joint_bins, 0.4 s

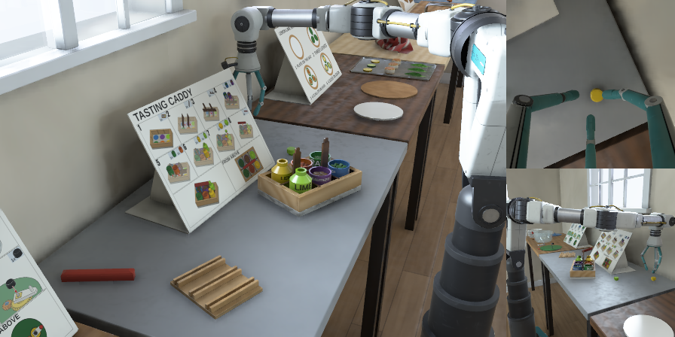R joints 82 59 -83 47 -93 87 -119, 603 -563 68, -1 1 -100, 28 -96 -1, 44, tips 0 -28 199, 24 14 199, -25 14 200. Torso joints 389. Base. Camera 321 1087 693, 14 -89 -44, -99 -16 0

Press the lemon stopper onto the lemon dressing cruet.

126 124 130 118 127 126 122 64 128 128 128 128 128 128 128 128 128 128 128 128 128
